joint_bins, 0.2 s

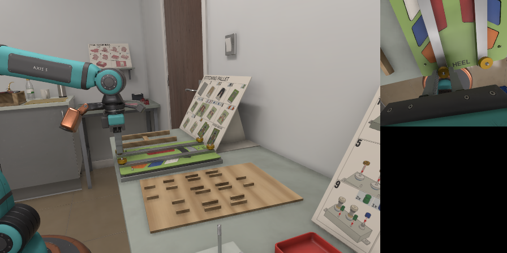R joints 30 -19 123 0 76 169, 399 -195 51, 0 0 -100, -32 -95 0, 26. Camera 112 -980 310, 58 78 -24, 79 -61 -4

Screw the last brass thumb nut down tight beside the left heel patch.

128 128 128 128 128 48 95
